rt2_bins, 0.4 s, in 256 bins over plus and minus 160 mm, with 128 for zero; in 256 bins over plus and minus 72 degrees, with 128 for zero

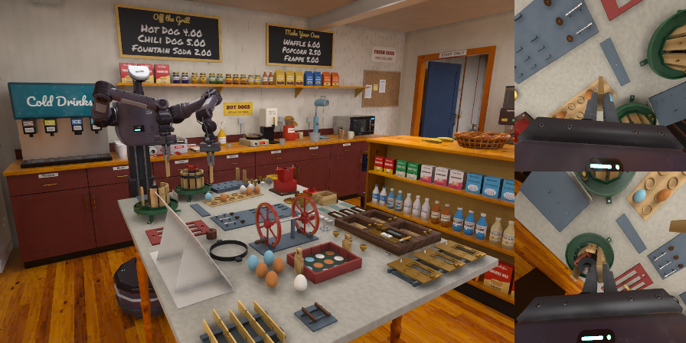R 440 34 318, 0 0 -100, 60 80 0, 10. L 538 254 270, 0 0 -100, -60 -80 0, 10. Base. Camera 2170 -470 621, -82 52 -22, 54 84 -1

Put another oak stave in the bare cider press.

0 128 129 128 128 128 128 255 128 129 128 128 128 128 255 130 115 124
